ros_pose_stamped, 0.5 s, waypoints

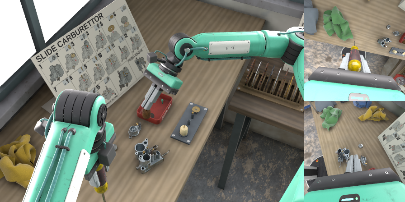R 615 -148 158, 11 70 -71, 99 -15 1, 2. L 483 180 333, -5 -1 -100, 24 -97 0, 31. Base. Camera 139 433 1053, 40 -51 -76, -79 -61 -1
right_pose: {position: {x: 0.6147, y: -0.1476, z: 0.1576}, orientation: {x: -0.700, y: -0.604, z: -0.291, w: 0.247}}
right_gripper: {position: 0.0021}
left_pose: {position: {x: 0.4833, y: 0.1798, z: 0.3327}, orientation: {x: 0.993, y: 0.120, z: -0.026, w: 0.002}}
left_gripper: {position: 0.0307}
base: {forward: 0.0000, left: 0.0000, turn_left: 0.000}

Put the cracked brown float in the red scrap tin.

right_pose: {position: {x: 0.6595, y: -0.2466, z: 0.1388}, orientation: {x: -0.700, y: -0.604, z: -0.290, w: 0.246}}
right_gripper: {position: 0.0026}
left_pose: {position: {x: 0.4832, y: 0.1798, z: 0.3334}, orientation: {x: 0.993, y: 0.119, z: -0.026, w: 0.002}}
left_gripper: {position: 0.0000}
base: {forward: -0.0001, left: 0.0002, turn_left: 0.000}
